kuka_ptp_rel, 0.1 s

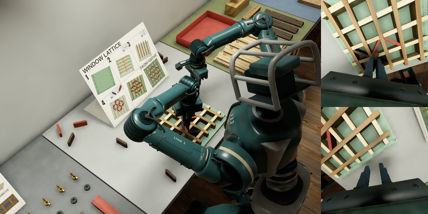R joints 118 44 -110 112 -71 83 -3, 411 -172 89, 0 0 -100, 92 -39 0, 27. L joints 120 22 -104 119 -66 76 55, 321 35 89, 0 0 -100, -59 -81 0, 9. Torso joints 248. Base. Camera -140 805 1161, 41 -53 -74, -80 -60 -1

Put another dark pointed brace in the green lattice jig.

R: PTP_REL {A1 -0.63, A2 2.19, A3 -0.03, A4 -2.22, A5 -0.58, A6 0.87, A7 -7.37}
L: PTP_REL {A1 -0.29, A2 -3.48, A3 0.87, A4 -1.03, A5 -0.16, A6 -0.42, A7 0.32}
L: GRIP(0.0)
